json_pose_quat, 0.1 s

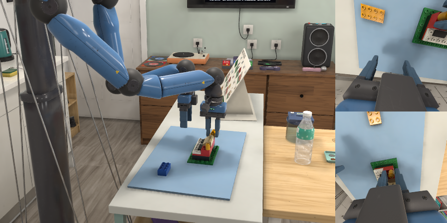R 547 99 79, -1 0 -100, 100 0 -1, 24. L 420 186 84, 0 -1 -100, 1 -100 1, 72. Base. Camera 783 -1384 700, -25 91 -33, 96 26 -2
{"right": {"position": [0.547, 0.099, 0.079], "rotation": [0.002, -0.707, -0.708, 0.002], "gripper": 0.024}, "left": {"position": [0.420, 0.186, 0.084], "rotation": [0.004, 1.000, 0.003, 0.002], "gripper": 0.072}, "base": [0.000, 0.000, 0.000]}

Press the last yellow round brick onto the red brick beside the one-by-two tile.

{"right": {"position": [0.547, 0.092, 0.116], "rotation": [0.002, -0.707, -0.708, 0.001], "gripper": 0.030}, "left": {"position": [0.399, 0.188, 0.087]}}
